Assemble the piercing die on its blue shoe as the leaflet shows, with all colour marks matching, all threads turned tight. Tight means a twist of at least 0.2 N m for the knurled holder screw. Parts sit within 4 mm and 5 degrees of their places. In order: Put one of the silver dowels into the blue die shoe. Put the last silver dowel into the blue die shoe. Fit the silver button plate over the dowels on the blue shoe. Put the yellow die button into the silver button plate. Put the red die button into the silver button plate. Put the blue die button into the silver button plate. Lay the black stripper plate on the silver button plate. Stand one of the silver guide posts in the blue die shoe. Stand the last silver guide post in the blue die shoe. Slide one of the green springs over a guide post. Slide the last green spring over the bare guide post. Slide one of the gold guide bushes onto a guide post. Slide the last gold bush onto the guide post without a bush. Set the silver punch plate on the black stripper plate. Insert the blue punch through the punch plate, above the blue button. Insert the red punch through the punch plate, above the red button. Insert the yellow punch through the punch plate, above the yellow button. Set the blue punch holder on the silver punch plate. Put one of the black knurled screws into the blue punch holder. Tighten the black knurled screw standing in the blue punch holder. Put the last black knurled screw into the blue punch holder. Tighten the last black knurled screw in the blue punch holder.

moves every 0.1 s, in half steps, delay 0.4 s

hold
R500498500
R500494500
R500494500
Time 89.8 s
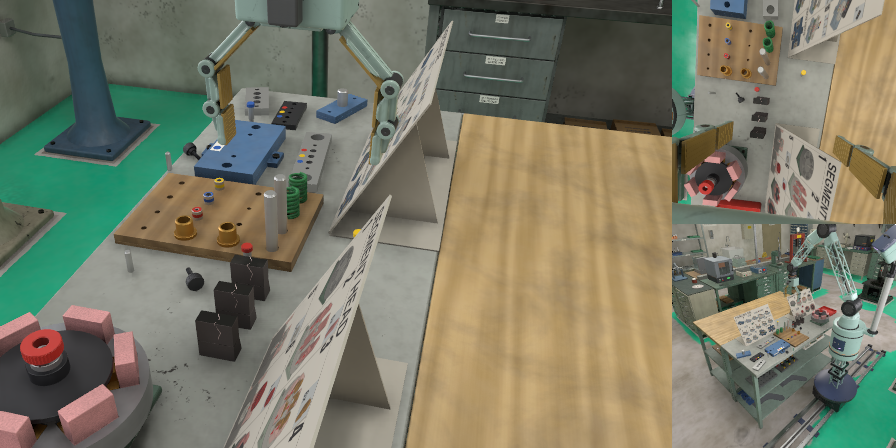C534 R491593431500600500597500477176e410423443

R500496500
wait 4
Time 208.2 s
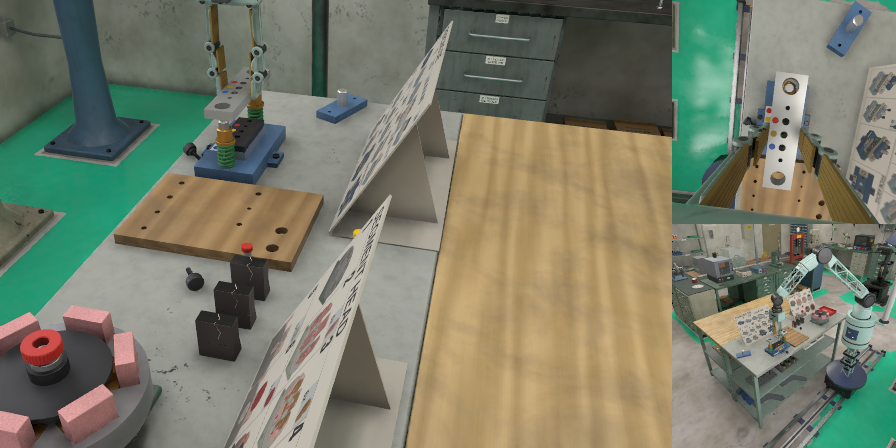C534 R455624556500600499597500477055e397461489

R498508499
R498518499
R498520499
R500524500
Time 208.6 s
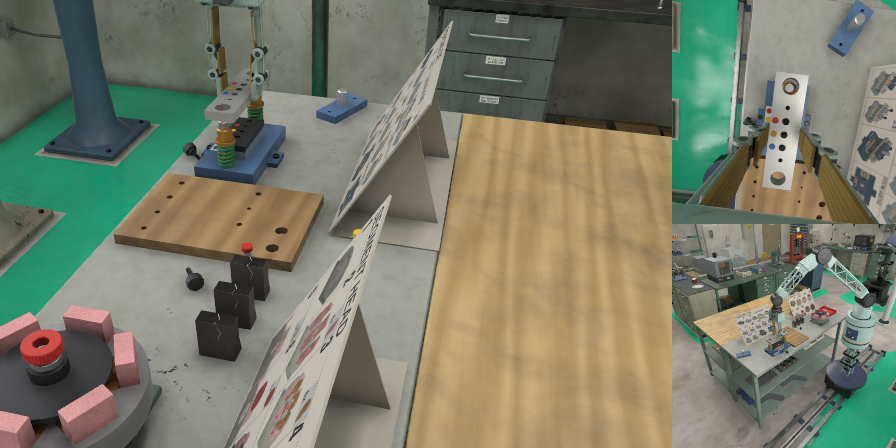C534 R455624556500600500597500477055e397461489

R500528500
R498526499
R498518499
R500504500
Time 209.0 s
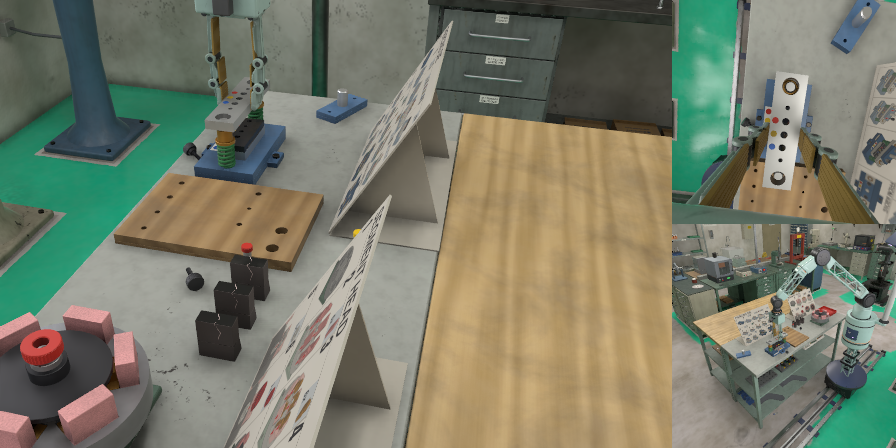C534 R455630556500600500597500477055e398464491

hold
hold
R498504499500500500512
hold
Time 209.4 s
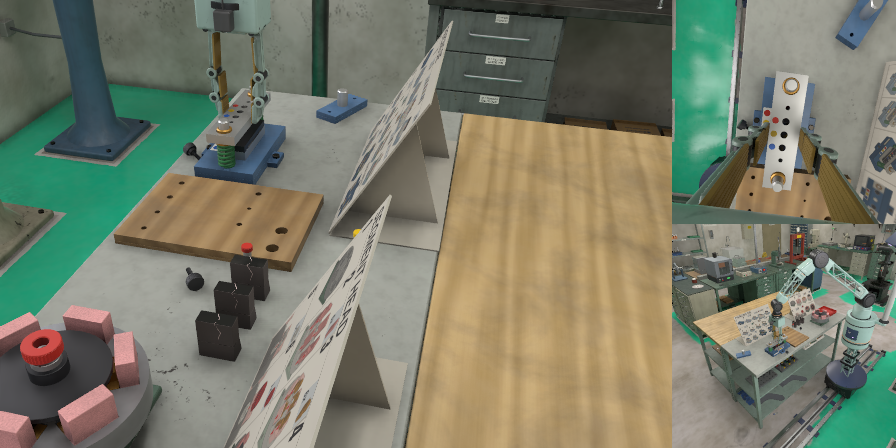C534 R455636556500600500597500477056e400468493

hold
hold
hold
hold
hold
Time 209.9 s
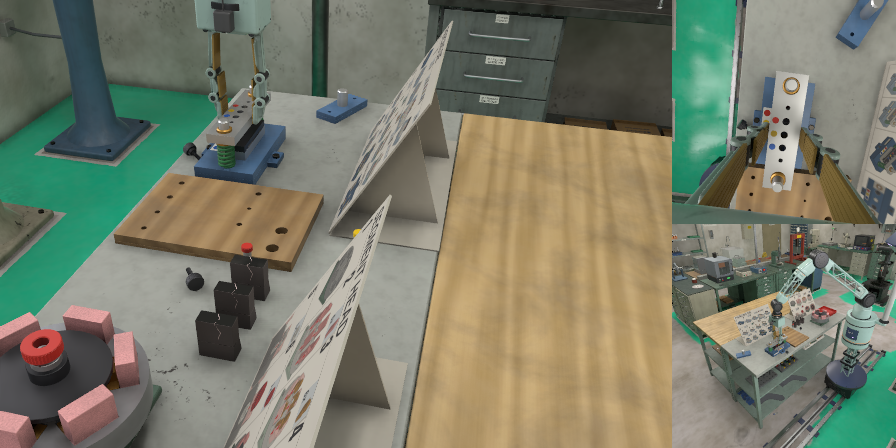C534 R455636556500600500597500477066e401468493

R500474500
R499450502
R493434507
R482442517
R459462540
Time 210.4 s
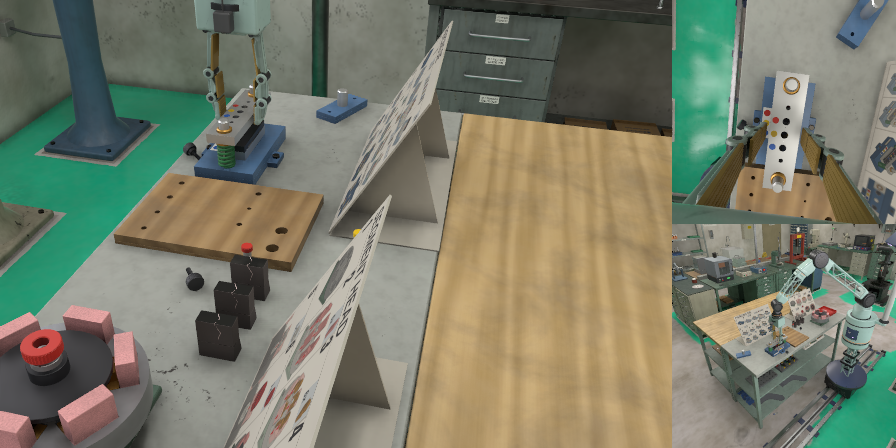C534 R455637556500600500597500477068e401468493

R437484560
R425498576
R420500580
R420500580
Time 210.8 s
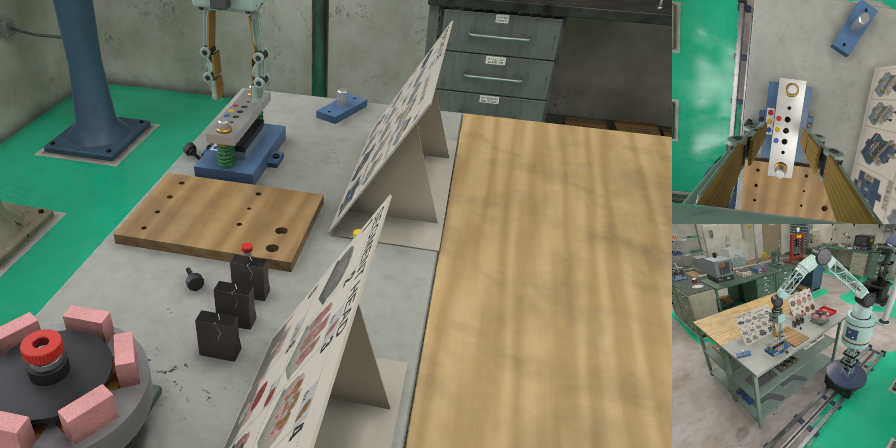C534 R453625558500600500597500477068e396462491

R418502579502500501500
R420502580
R417502580
R420508580
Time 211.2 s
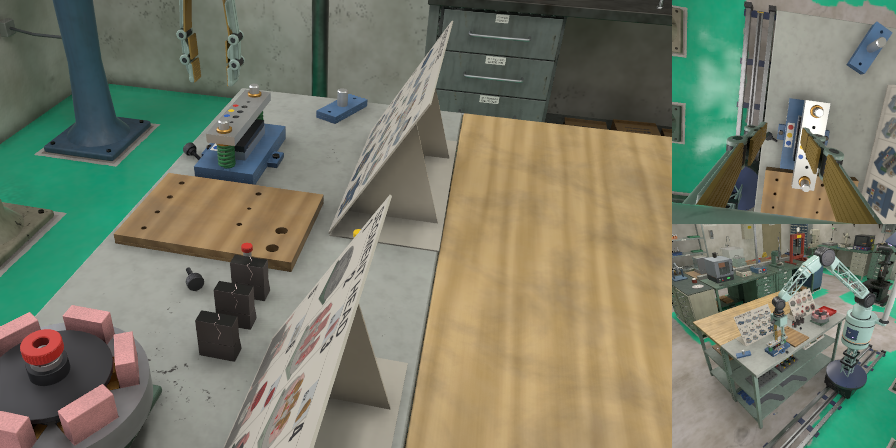C534 R436623575500600499597499477068e384463501

R424520577
R433542574
R442564570
R457584558
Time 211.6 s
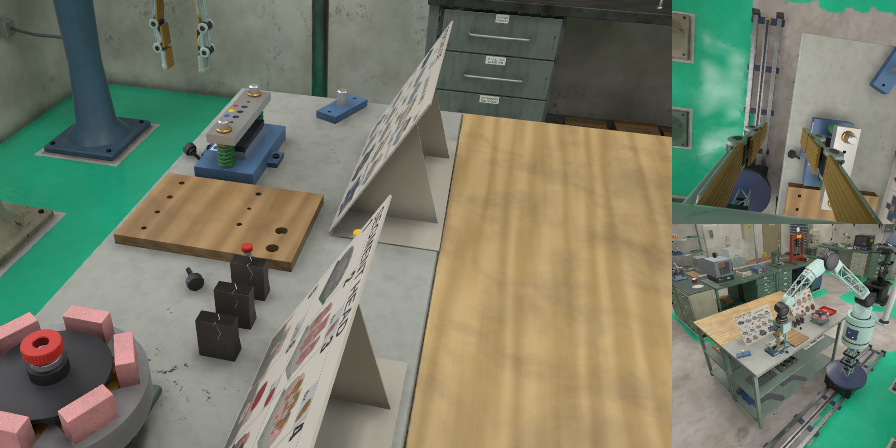C534 R419623591501600499597499477068e374467511

R474598545
R488608535
R495612530
R499612525
